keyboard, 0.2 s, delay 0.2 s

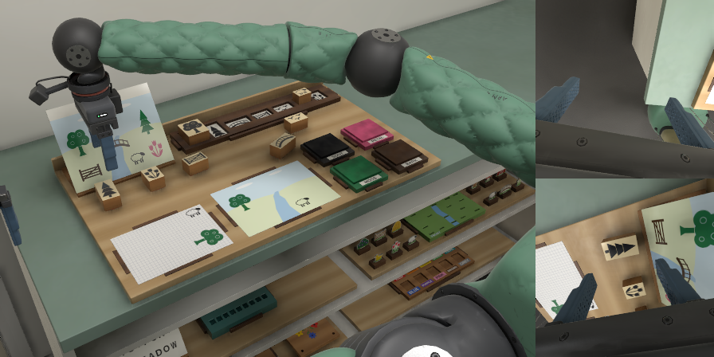R -307 593 882, 0 100 0, -49 0 87, 76. L -431 570 604, 0 100 0, 90 0 43, 110. Base. Camera 719, -1 60 80, 100 1 0

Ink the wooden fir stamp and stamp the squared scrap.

R> f11 s1
